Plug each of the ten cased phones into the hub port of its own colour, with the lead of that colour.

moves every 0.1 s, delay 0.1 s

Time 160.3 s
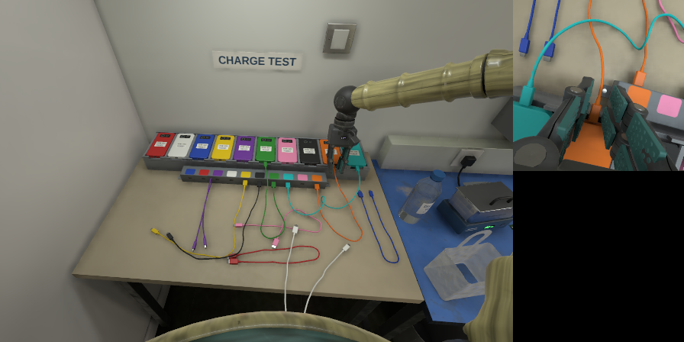C545 R570652410498597475400500508024e634537340

hold
hold
hold
R499491500
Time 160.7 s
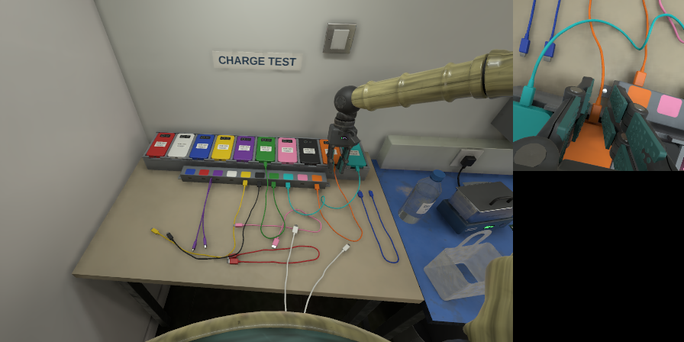C545 R571652410498597475400500508024e634537340

R497482498
R487474493500498500500e501489495
R475474487500494500534e497487497
R464485481501485500500e487487505
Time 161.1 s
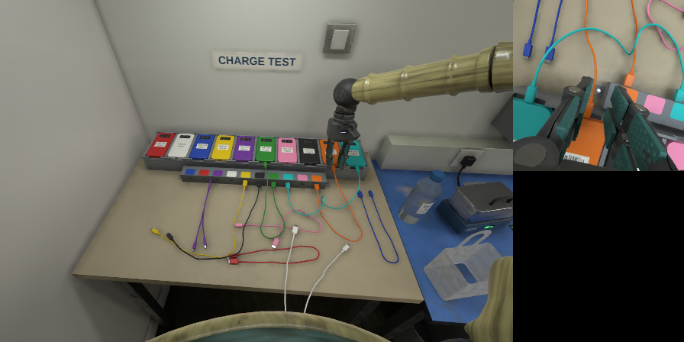C545 R565643407499597475400500504029e633533338

R457498478501475500500e479490512
R454503477501467500500e475493516
R454504476501463500500e473495517
R455504476501460501500e472495517
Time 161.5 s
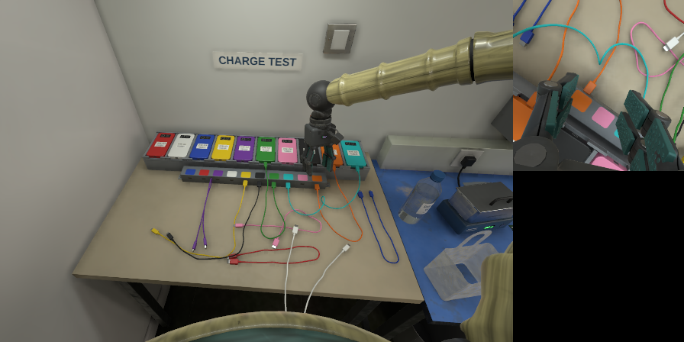C545 R549643398508597479406500466060e626529342

R456504476500457502500e472495516
R457503478500456502500e472496515
R458504479500456502500e473498514
R460504480500457502500e475499513
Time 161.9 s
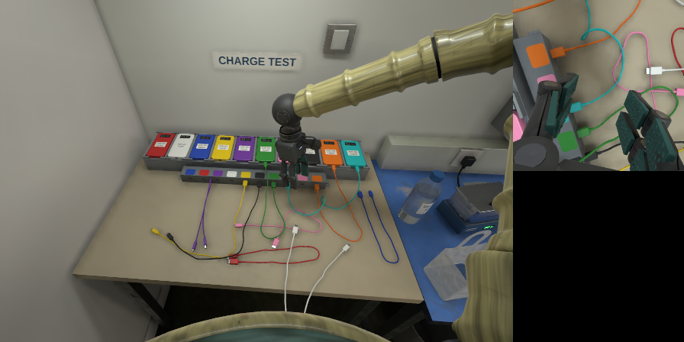C545 R530645388518598489447500415060e614527350

R461504480500457502500e476499512
R462503480500456502500e476499511
R462504480500456503500e476501510
R461504481499456503500e477501509
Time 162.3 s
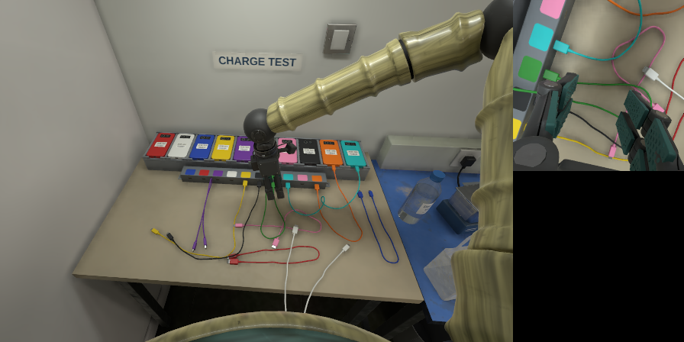C545 R513646380519598502511500401060e602526355

R461503480499456502500e477501509
R460503480499457502500e476503510
R459504479498457502500e475504510
R457505478498456502500e472505510
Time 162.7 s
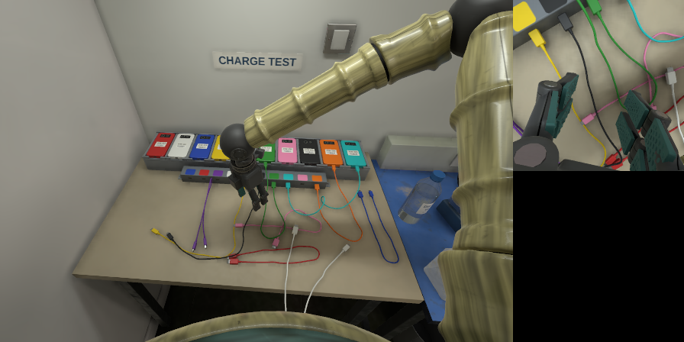C545 R493648370510599511576500435060e588527361

R456505477498456501500e470506510
R455505476498459501500e467507510
R454507476498462501500e465508510
R456510477498466501500e464510510
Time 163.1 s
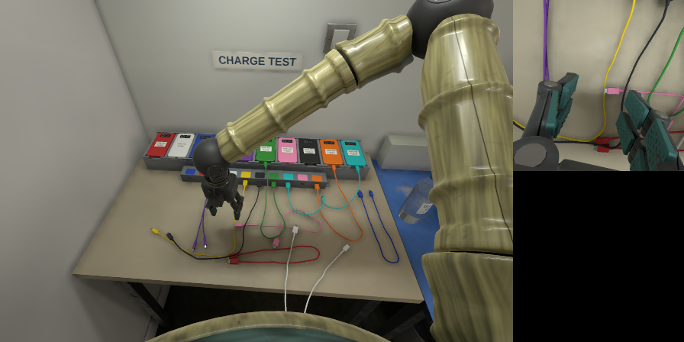C545 R476650361502599513599499486060e577529364

R461513480499472501500e465512509
R470512485499482501500e471510506
R480510489499491500500e479508504
R490505495e490504502
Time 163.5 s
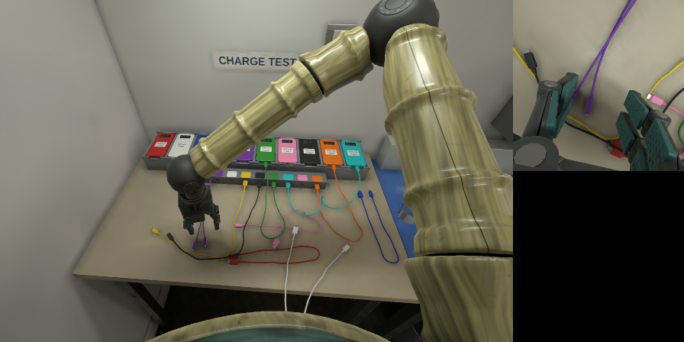C545 R461655353498599512598500522060e562533368

R498501499500499501500e500503501
hold
hold
hold
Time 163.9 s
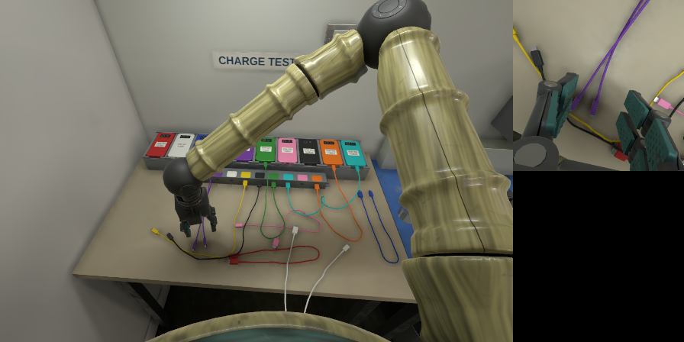C545 R459656352497599511597500524060e559535369

hold
R501508496500500500460
R503516492500500500460
R503521493500500500460
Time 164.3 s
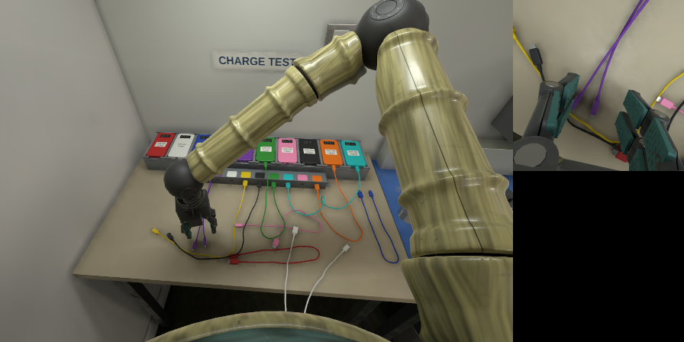C545 R459658351497599511597500524050e559535369

R503522496500500500477e494515504
R502518498e497514504
R501512499e498511503
R500505500e498504501
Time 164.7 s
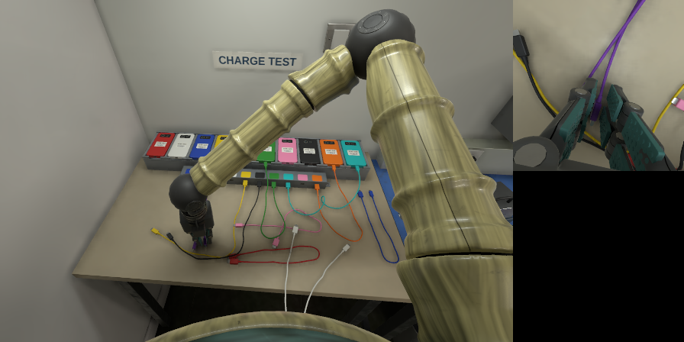C545 R460667349497599511597500524016e556541371

hold
hold
R500500499500500500484
hold
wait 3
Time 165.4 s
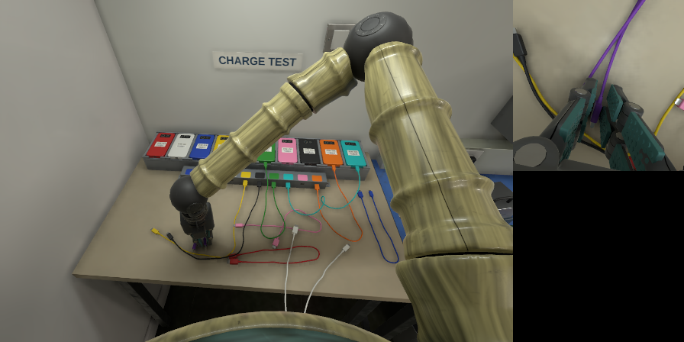C545 R460668349497599511597500524016e556541371

hold
hold
hold
hold
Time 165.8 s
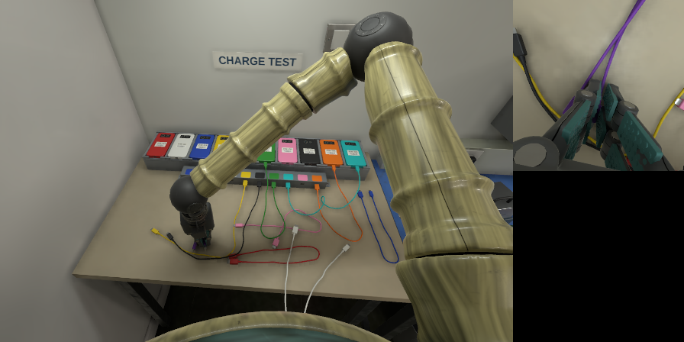C545 R460668349497599511597500524007e556541371

hold
R503499501497500511500
R506498501495500521500e567522501
R510497500494500526500
R508498500493500527500
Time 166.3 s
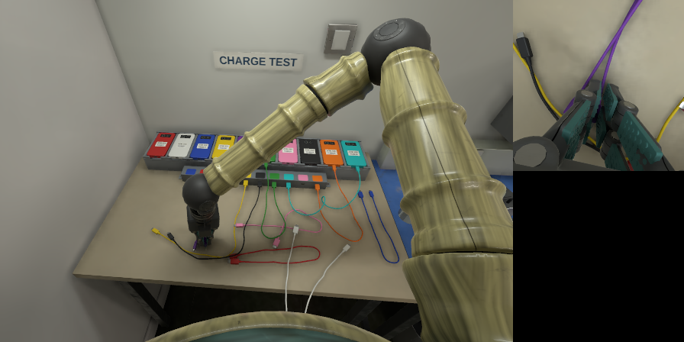C545 R462667350482598508596515523007e570546371

R506498500493500527500e576541487
R506498500493500526500e572542484
R508499500493500527500e564542480
R507500500493500527500e557541478
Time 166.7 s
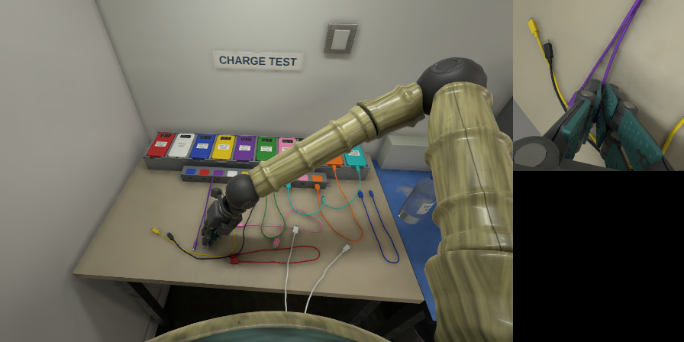C545 R465666350447585499583552520007e600562366

R506501500494500527500e546536479
R505500500494500525500
R504500500496500516500
hold
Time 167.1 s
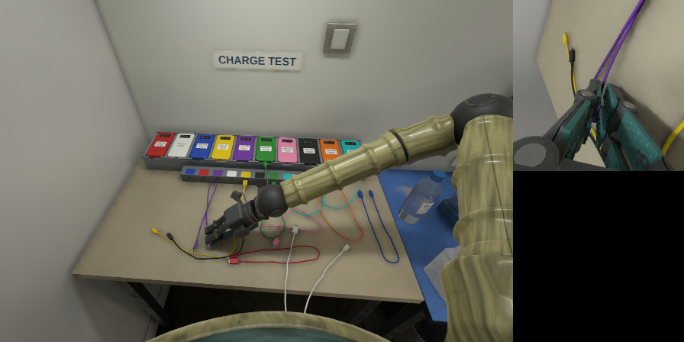C545 R468666350417555492554583513007e619575358

hold
hold
R500500500500500500510
R500500500500500500507
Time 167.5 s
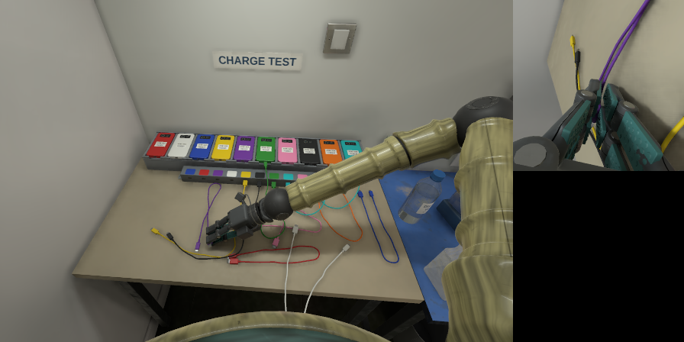C545 R468666350416553492552584513007e620575358

hold
hold
R501499500
R509494501
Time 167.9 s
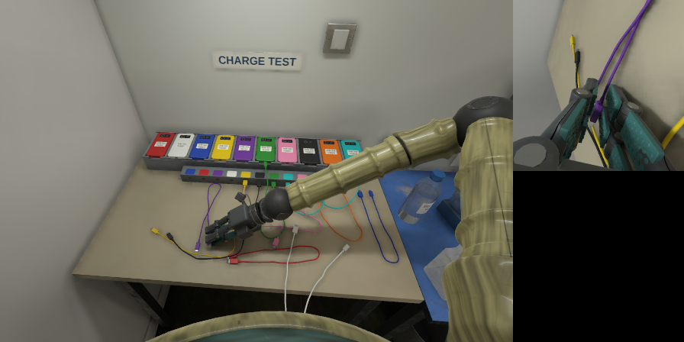C545 R468666350416553492552584513014e620574358

R515490502501500498500
R507490500503500489500
R495492499505500479521e483483508
R489493499506500475500e468477515
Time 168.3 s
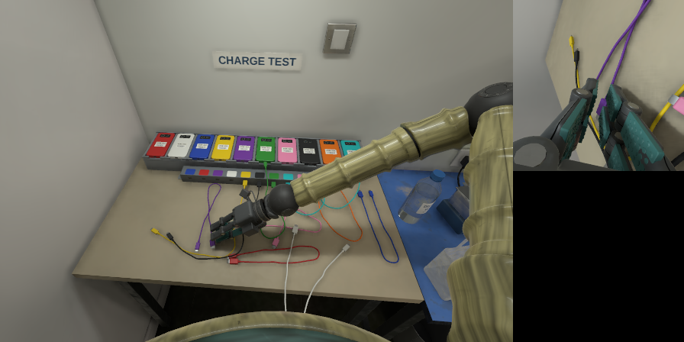C545 R472663351420559493558580514014e620566357

R489492499506500474540e452465518
R490492498507500474524
R490492499507500473500
R490492499507500473500e424448511
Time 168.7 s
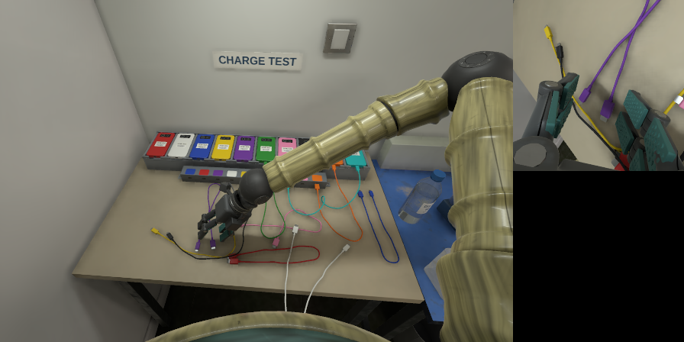C545 R467659350451587500585548521060e594547366

R490492499507500473500e423454506
R490492499506500474500e422459501
R491492499506500476500e426466497
R493494499504500484500
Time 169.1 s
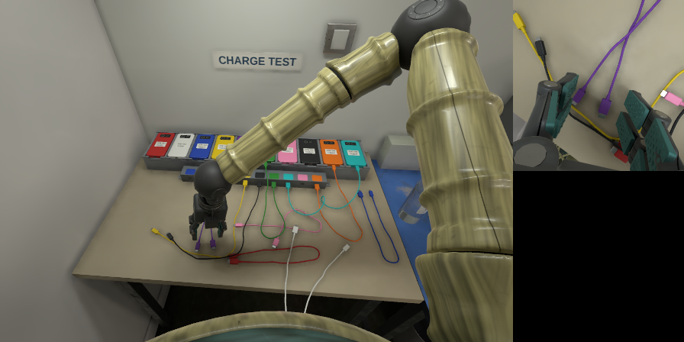C545 R464657350483598508596515523060e570533367

hold
hold
hold
R499500499
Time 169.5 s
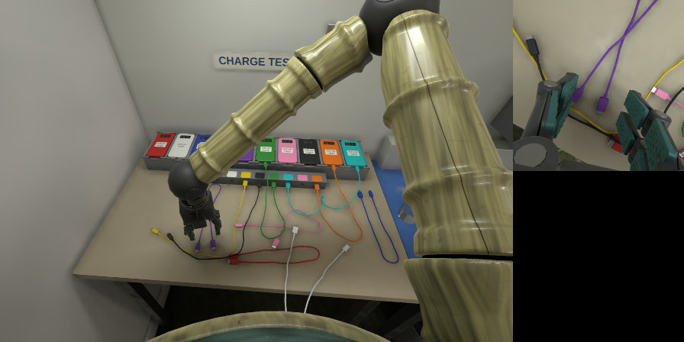C545 R462656349497599511597500524060e558528366

hold
hold
hold
R500500499
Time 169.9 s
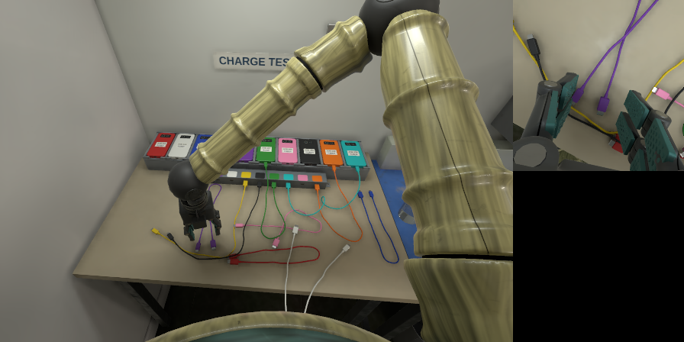C545 R462656349497599511597500524060e558528366

hold
hold
hold
R504506501500500500465
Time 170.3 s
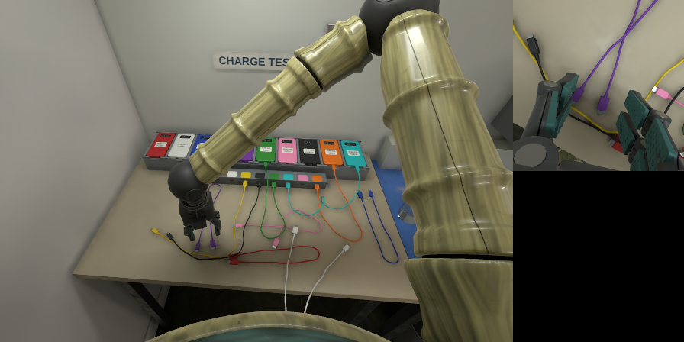C545 R462656349497599511597500524060e558528366

R508511501
R509517500
R508520500e501514505
R504520500e499515505
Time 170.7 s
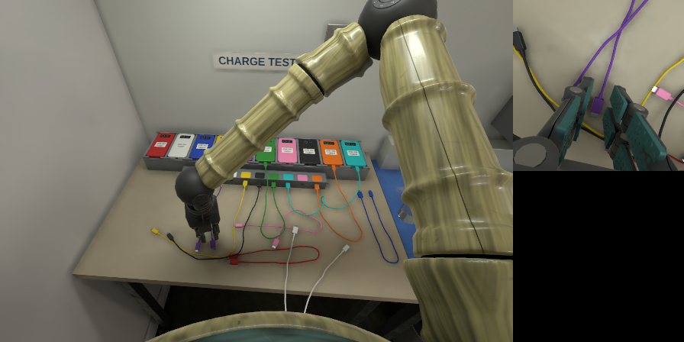C545 R465662349497599511597500524025e558530367

R501518500e495512504
R500513500e495509503
R500508500e497505502
Re499503501
